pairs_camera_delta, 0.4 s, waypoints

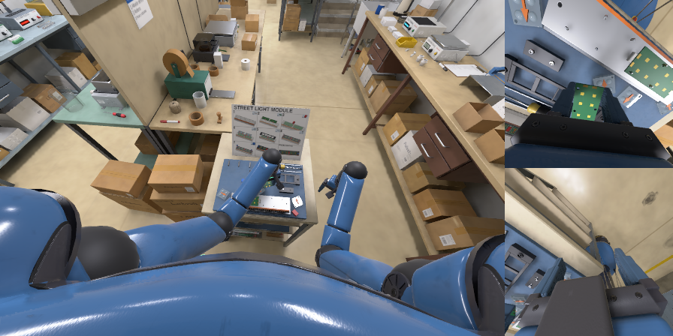R 373 132 802, 0 54 84, 75 56 -35, 94. L 76 79 849, 0 53 85, -96 23 -15, 49. Base. Camera 845, 0 -54 -84

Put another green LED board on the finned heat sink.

R: position x=+0 y=+0 z=+0 | L: position x=+43 y=+52 z=-34 rotation rx=+0.1 ry=-24.2 rz=-38.5 grip=-12
